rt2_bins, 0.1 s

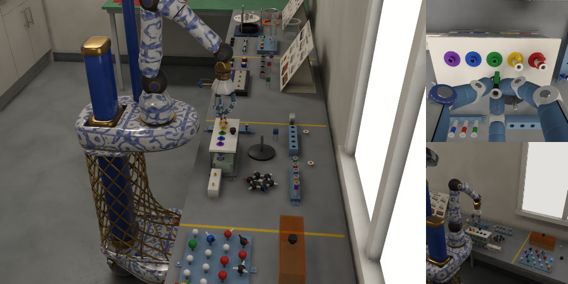R 342 -32 239, -1 1 -100, 48 88 0, 8, tips 0 -13 146, 9 5 146, -11 6 146. Base. Camera 520 -1665 1173, -11 83 -55, 99 12 -1

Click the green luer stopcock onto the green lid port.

0 128 128 126 128 128 128 255 128 128 128 128 128 128 128 128 128 128 128 128
